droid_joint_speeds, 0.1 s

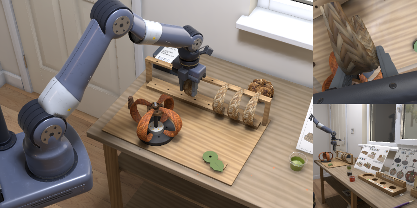R joints -11 50 69 0 60 -17, 592 105 919, 1 1 -100, 46 -89 0, 40. Torso joints 521. Base. Camera -55 -1100 2115, 29 67 -68, 91 -41 -2

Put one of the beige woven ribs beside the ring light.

[-0.16, -0.66, 0.86, 0.00, -0.19, 0.78, 0.73, 0.000, 0.000, 0.000, 0.00]
